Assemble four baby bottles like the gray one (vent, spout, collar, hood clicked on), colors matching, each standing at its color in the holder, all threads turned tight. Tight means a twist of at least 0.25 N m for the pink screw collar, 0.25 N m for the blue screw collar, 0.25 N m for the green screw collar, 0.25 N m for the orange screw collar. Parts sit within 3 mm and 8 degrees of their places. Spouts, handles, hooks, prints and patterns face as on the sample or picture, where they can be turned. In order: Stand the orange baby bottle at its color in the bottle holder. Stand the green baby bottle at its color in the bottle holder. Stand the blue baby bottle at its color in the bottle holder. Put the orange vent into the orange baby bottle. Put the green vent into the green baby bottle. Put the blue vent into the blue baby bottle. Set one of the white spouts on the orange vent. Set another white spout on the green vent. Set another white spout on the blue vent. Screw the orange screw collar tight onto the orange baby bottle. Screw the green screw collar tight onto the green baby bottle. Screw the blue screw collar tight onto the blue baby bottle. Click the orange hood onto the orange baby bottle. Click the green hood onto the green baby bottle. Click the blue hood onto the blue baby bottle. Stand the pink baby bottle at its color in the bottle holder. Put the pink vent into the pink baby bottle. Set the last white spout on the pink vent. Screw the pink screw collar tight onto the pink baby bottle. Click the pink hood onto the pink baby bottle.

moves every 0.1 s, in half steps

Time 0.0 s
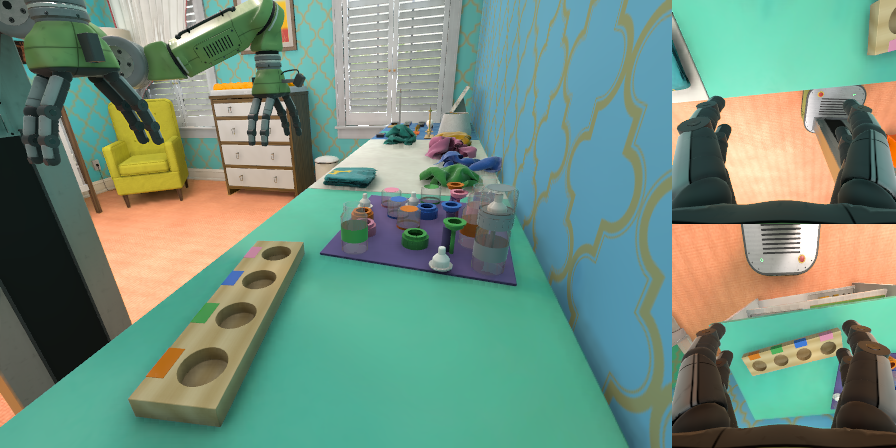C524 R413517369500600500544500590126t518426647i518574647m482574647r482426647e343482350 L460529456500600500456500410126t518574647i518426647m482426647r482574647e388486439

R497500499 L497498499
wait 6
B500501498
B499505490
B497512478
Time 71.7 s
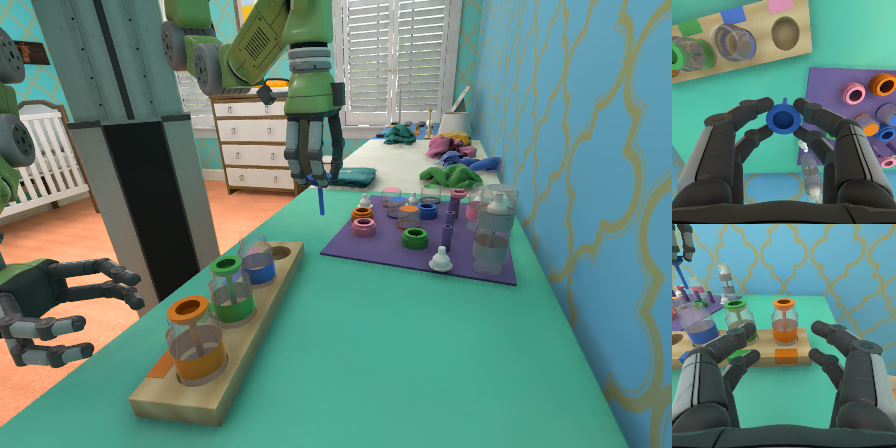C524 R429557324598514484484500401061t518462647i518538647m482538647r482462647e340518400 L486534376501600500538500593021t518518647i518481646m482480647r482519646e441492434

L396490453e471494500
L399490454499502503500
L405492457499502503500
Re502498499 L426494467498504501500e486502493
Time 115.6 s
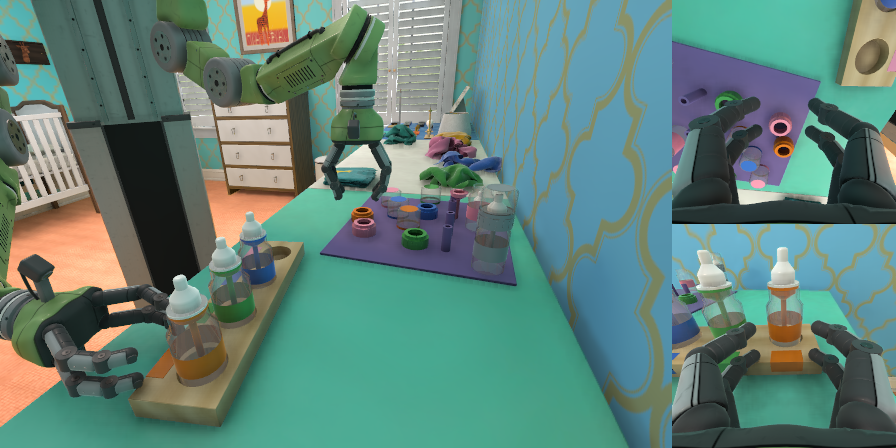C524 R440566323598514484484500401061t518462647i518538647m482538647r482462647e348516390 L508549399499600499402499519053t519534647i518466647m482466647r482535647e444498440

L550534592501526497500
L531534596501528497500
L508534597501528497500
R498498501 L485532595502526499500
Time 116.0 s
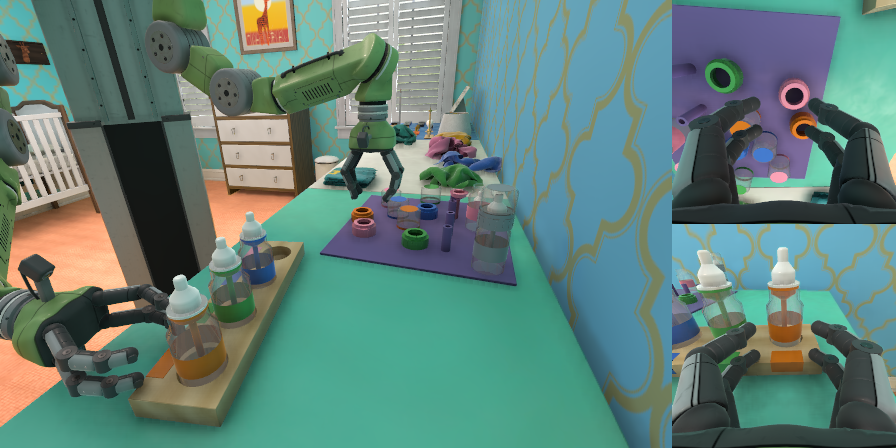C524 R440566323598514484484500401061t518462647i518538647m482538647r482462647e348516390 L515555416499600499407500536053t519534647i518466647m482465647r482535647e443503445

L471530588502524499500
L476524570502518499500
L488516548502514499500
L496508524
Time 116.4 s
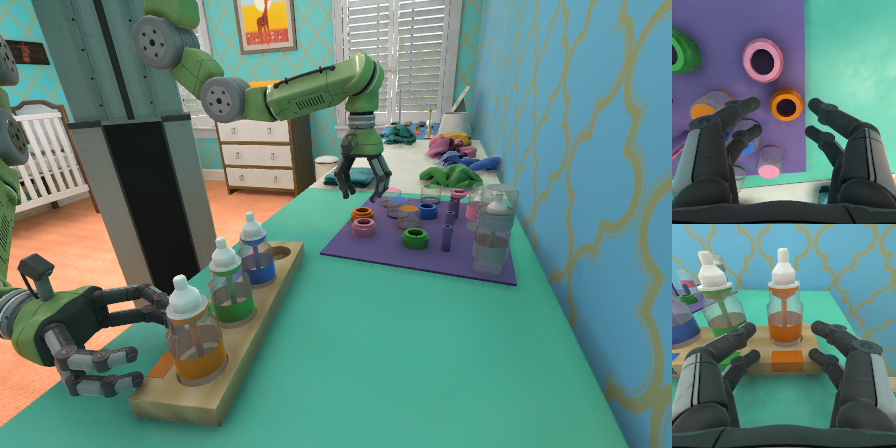C524 R440566323598514484484500401061t518462647i518538647m482538647r482462647e348516389 L511562433500600499414500550053t519534647i518466647m482466647r482535647e436507449

hold
L499498503
hold
hold
hold
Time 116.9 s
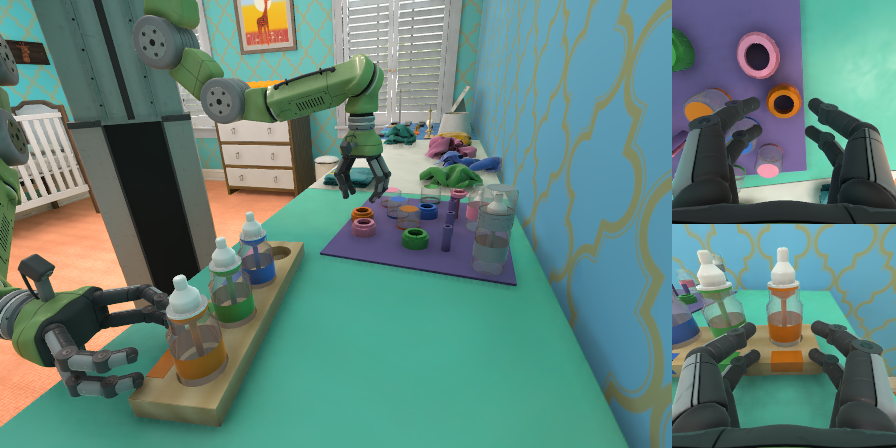C524 R440566323598514484484500401061t518462647i518538647m482538647r482462647e348516389 L511562435500600500414500551053t519534647i518466647m482466647r482535647e436507449

hold
L500518500
L499538498
L497548499
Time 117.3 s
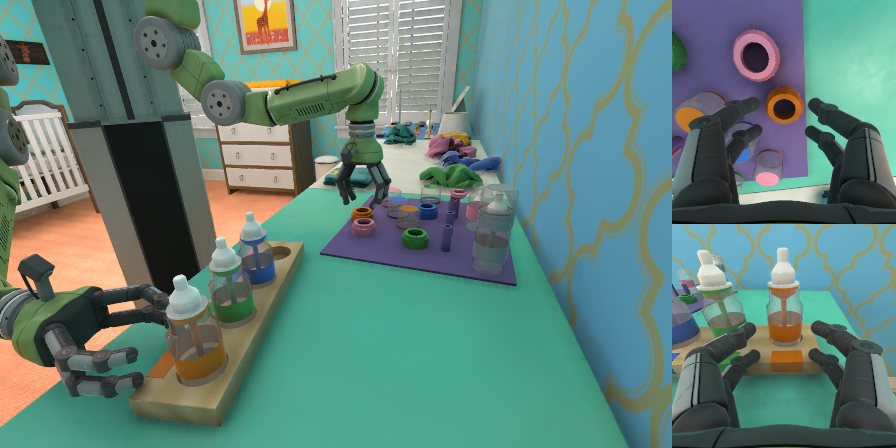C524 R440566323598514484484500401061t518462647i518538647m482538647r482462647e348516389 L511567434499600500414500551053t519534647i518466647m482465647r482535647e436508449

L498546501t500497500i500503500m500503500r500497500
L498538501t500495500i500505500m500505500r500495500
L497528502i500505500
L498514501t500495500i500505500m500505500r500495500
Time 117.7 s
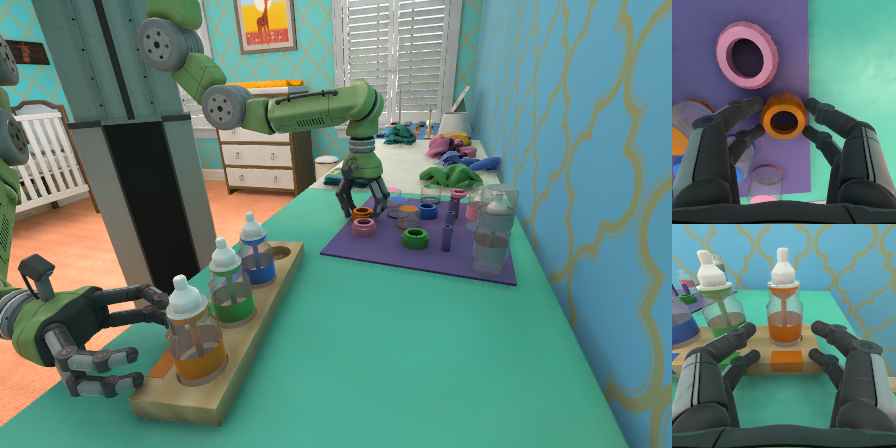C524 R440566323598514484484500401061t518462647i518538647m482538647r482462647e348516389 L511574434499600500414499551045t519530647i518469647m482469647r482531647e436510449

Lt500495500i500505500m500505500r500495500
Lt500495500i500505500m500505500r500495500
Lt499500500i500501500m500501500r500495500
Lt500495498i500508498m500507498r500493498
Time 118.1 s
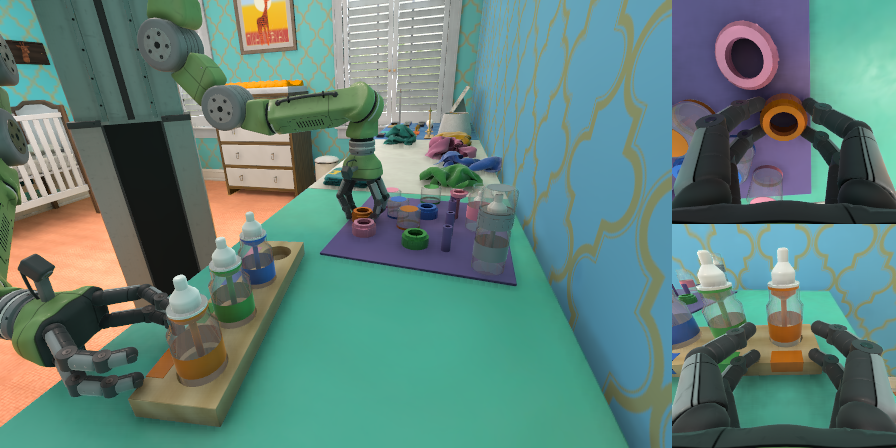C524 R440566323598514484484500401061t518462647i518538647m482538647r482462647e348516389 L511575434500600500414500551041t518528647i518471647m482471647r482527647e436510449

Lt500485495i500522493m500521493r500480493
Lt500476491i500533487m500533487r500469487
Lt500482494i500526490m500526491r500475491
hold
Li500525491
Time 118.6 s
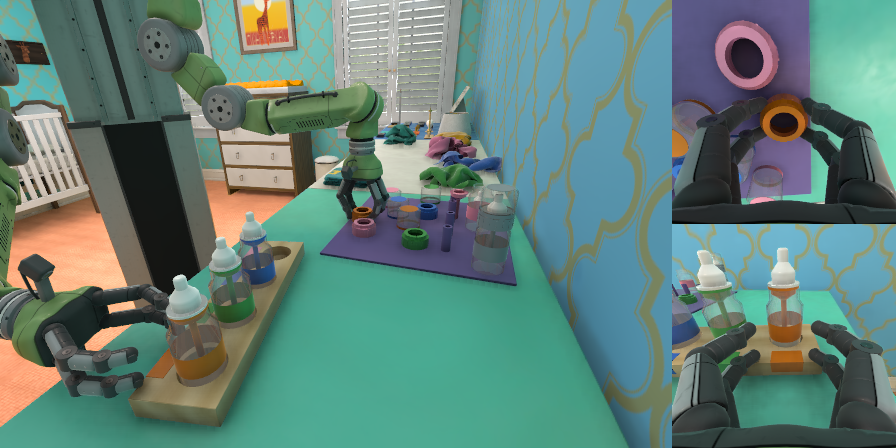C524 R440566323598514484484500401061t518462647i518538647m482538647r482462647e348516389 L511575434500600500414500551036t519525646i518474646m482474646r482526646e436510449

L498494501
L497476499
L497454495
L495436477500498500500
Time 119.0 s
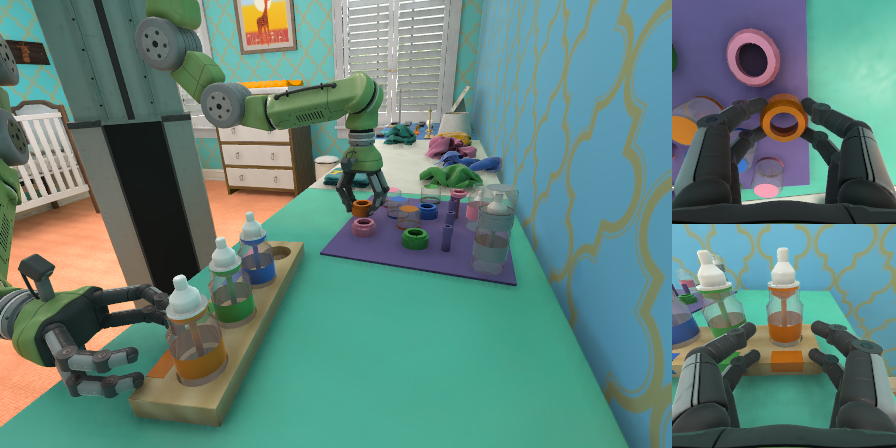C524 R440566323598514484484500401061t518462647i518538647m482538647r482462647e348516389 L511569433500600500414500551036t519525646i518474646m482474646r482526646e436509449

L495432456500494500500t499482494i500527490m500526491r500474491
L504442428500492500500t499479493i500530488m500529489r500471489
L511456410500490500500t499477491i500534485m500533486r500467486
L498464401500488500500t499478492i500532487m500531488r500469488
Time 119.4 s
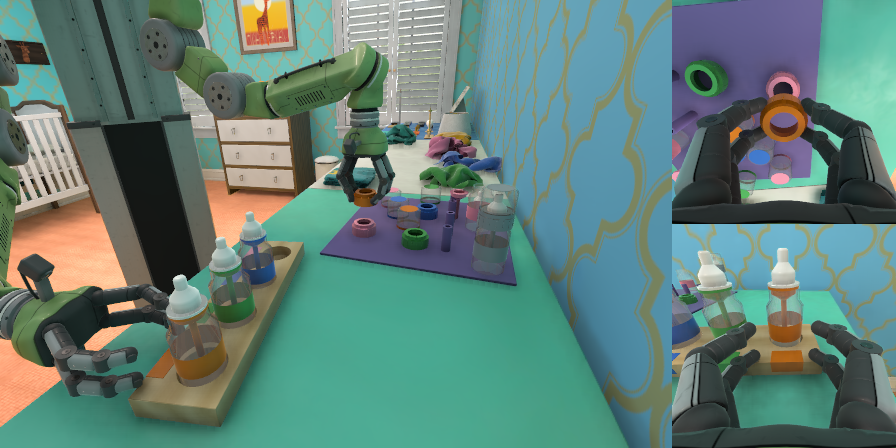C524 R440566323598514484484500401061t518462647i518538647m482538647r482462647e348516389 L512558418500600501411500546035t519525646i518474646m482474646r482525646e440504446

L477466403500486500500t499477491i500533485m500532486r500468486
L454466411498488501500t499480493i500530488m500529489r500471489
L440464418498488501500t499478492i500532487m500531488r500469488
L432464420498488501500t500476490i500535484m500534485r500466485e485486488
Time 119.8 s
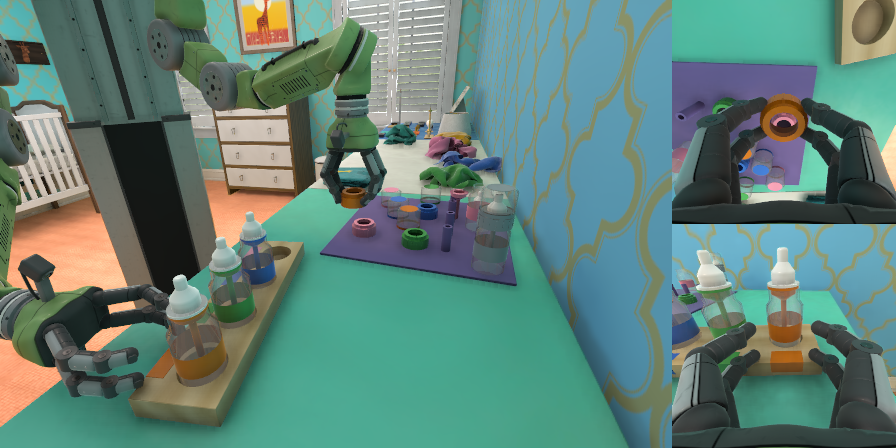C524 R441566323598514484484500401061t518462647i518538647m482538647r482462647e348516390 L505552401500600501408500538035t519525646i518474646m482474646r482526646e440500442

L432466420498488501500
L433466419498488501500
L433468419498488501500
L433468419498488501500
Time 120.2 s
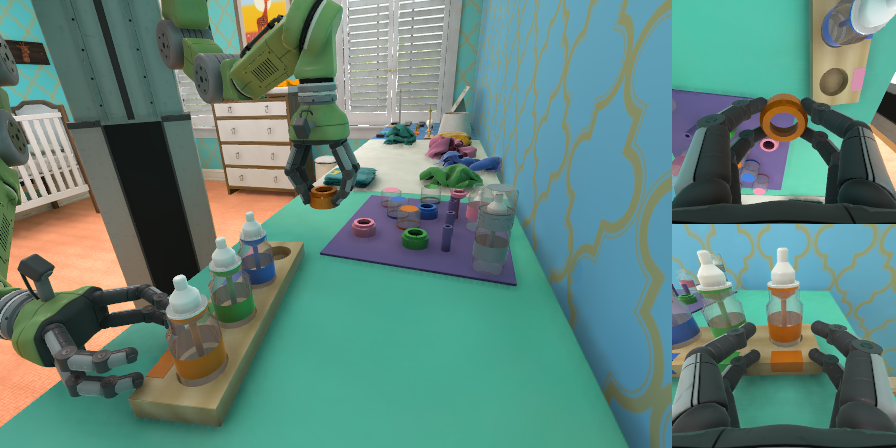C524 R440566323598514484484500401061t518462647i518538647m482538647r482462647e348516390 L489544381500600501404500529035t520525646i518474646m482475646r482525646e438496438

L435466418498488501500
L438464416498488501500
L443466413498488501500
L447470408498488501500
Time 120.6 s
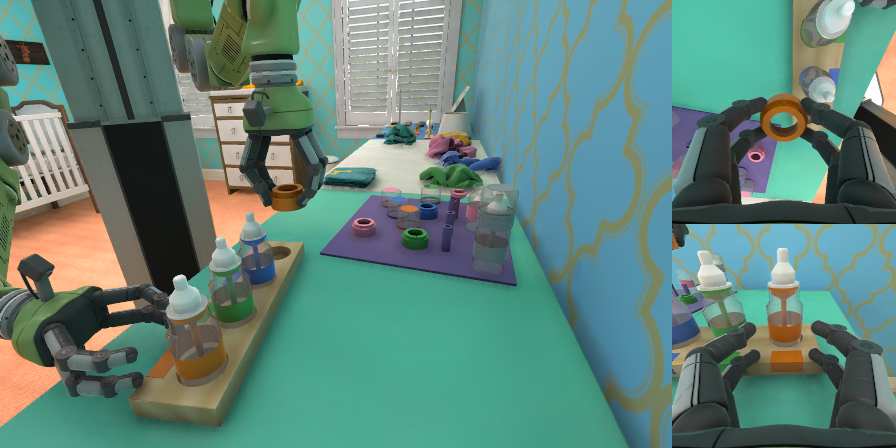C524 R440566323598514484484500401061t518462647i518538647m482538647r482462647e348516390 L476537363500600501402500520035t520525646i518474646m482475646r482525646e438489430

L450472408498488501500e508476435
L451478406498488501500e508478431
L451484403498488501500e504478426
L451490403497488499500e500476423
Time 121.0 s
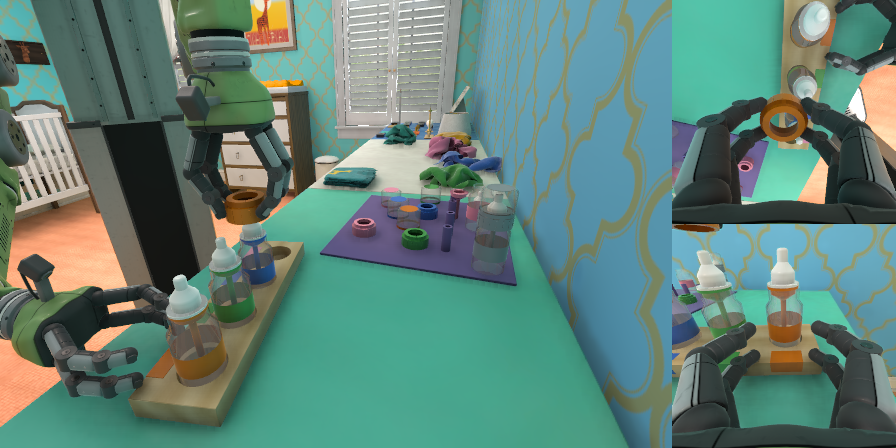C524 R440566323598514484484500401061t518462647i518538647m482538647r482462647e348516390 L466533343500600501401500512035t520525646i518474646m482475646r482525646e440484416

L450494404497488499500e498476423
L453498409497488499500e496476424
Re502500499 L457500416497488499500e495480427
L469508437497492499500
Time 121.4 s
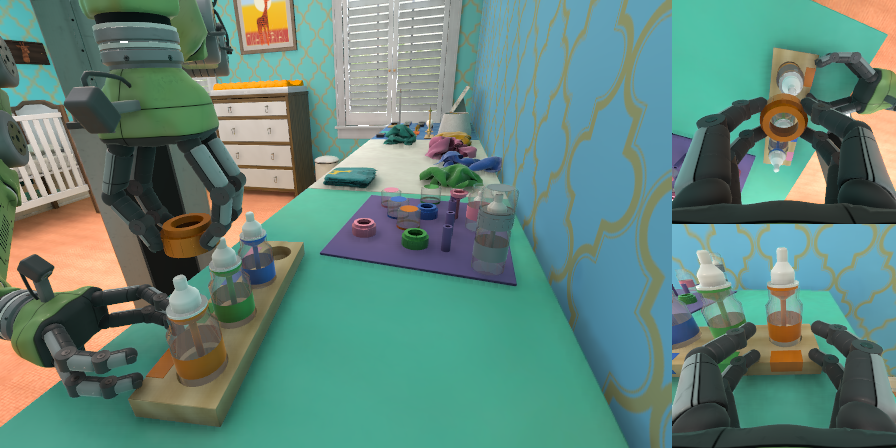C524 R440566323598514484484500401061t518462647i518538647m482538647r482462647e348516390 L458533326500600501400500504035t520525646i518474646m482475646r482525646e439479400

L479514461497494499500
L492510484
L498502497
hold
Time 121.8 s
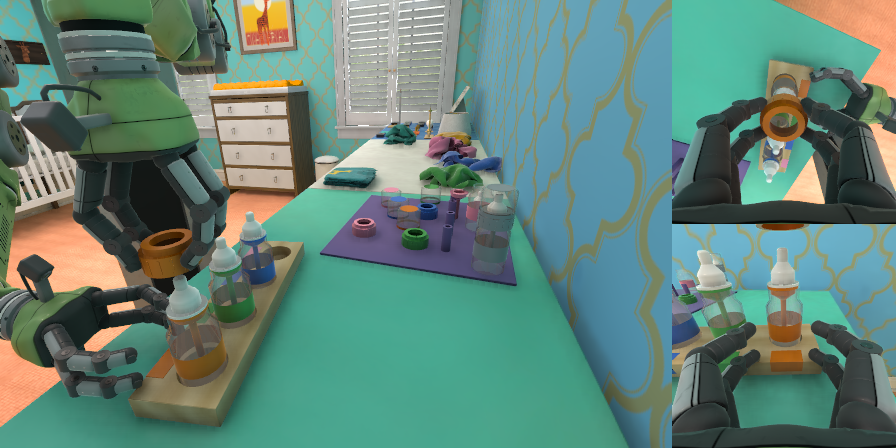C524 R440566323598514484484500401061t518462647i518538647m482538647r482462647e348516390 L455535320500600500400500501035t520525646i518474646m482475646r482525646e438478395

hold
hold
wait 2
R506498501 L499504503
R514498500 L498512504498500501500
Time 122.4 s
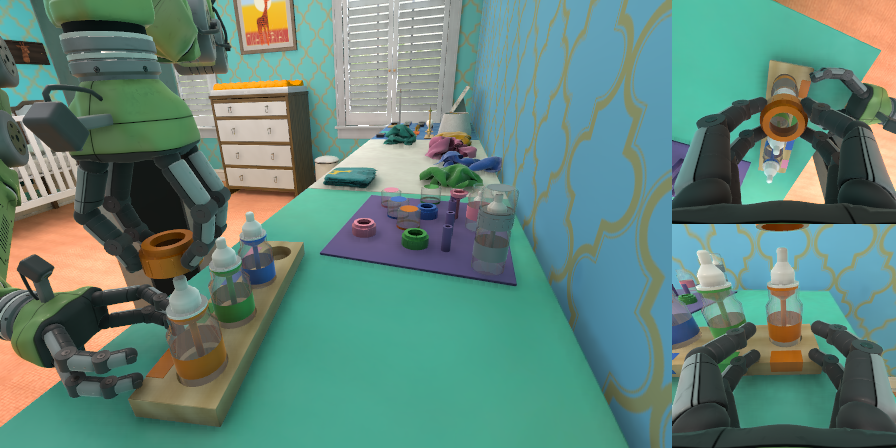C524 R441566323598514484484500401061t518462647i518538647m482538647r482462647e348516390 L455536320500600500400500501035t520525646i518474646m482475646r482525646e438478396

R521498499 L499520506491500501500
R522498498 L500526507486500500500
R522498498 L499534510481500500500
R525498498 L499538513477500501500
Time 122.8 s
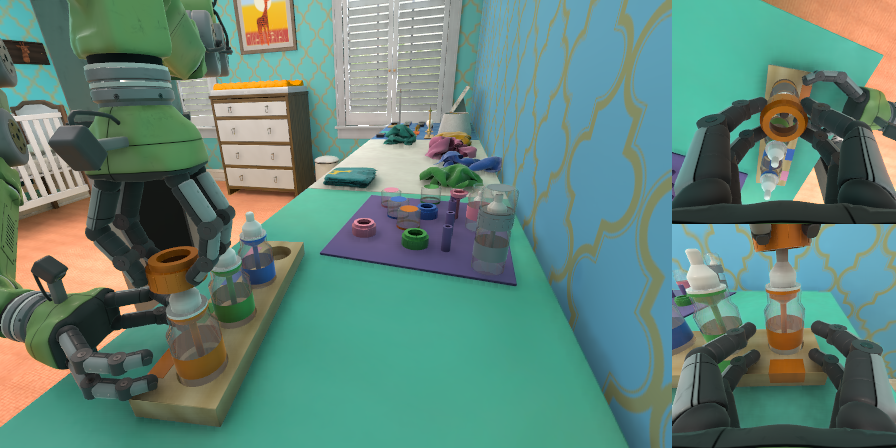C524 R445566322598514484484500401061t518462647i518538647m482538647r482462647e351515387 L455541321500600491400500501035t520525646i518474646m482475646r482525646e437485402

R524498496 L499532513478500500500
R524498496 L499526510483500499500
R522498498 L498520504t498477491i501535484m501534485r501466485
R522498498 L498516501i501535484m501534485r501466485
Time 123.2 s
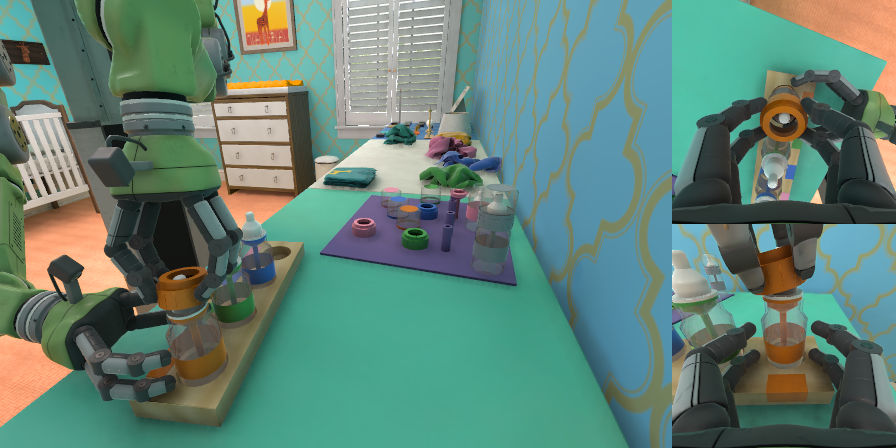C524 R451566321598514484484500401061t518462647i518538647m482538647r482462647e354514384 L455547322500598479400500501035t519525646i518474646m482475646r482525646e436492410

R518500498 L498510497498500501500i501535484m501534485r501466485
R513498499 L500506496i501535484m501534485r501466485
R506500501 L500504496i501535484m501534485r501466485
L500502496502500499500i501535484m501534485r501466485
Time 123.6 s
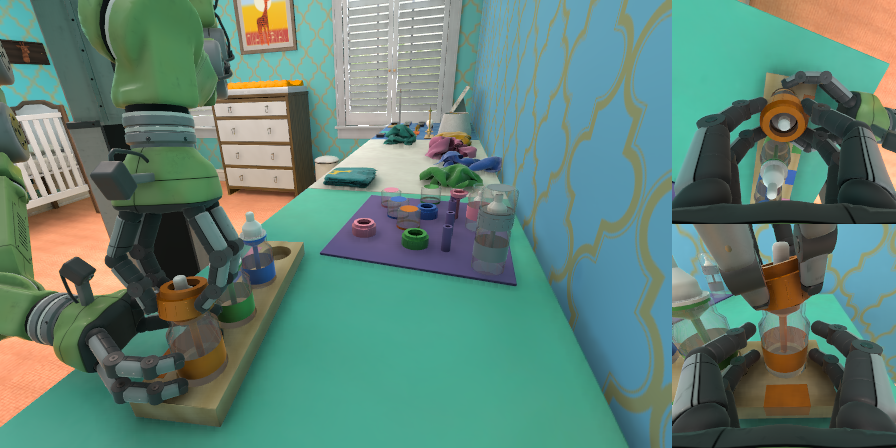C524 R454566320598514484484500401061t518462647i518538647m482538647r482462647e356513382 L455549321500598479400500501035t519525646i518474646m482474646r482525646e436493409

L498504497507500500500i501535484m501534485r501466485
L499508498516500499500i501535484m501534485r501466485
L500508496526500500500i501535484m501534485r501466485
L498506497531500499500i501535484m501534485r501466485
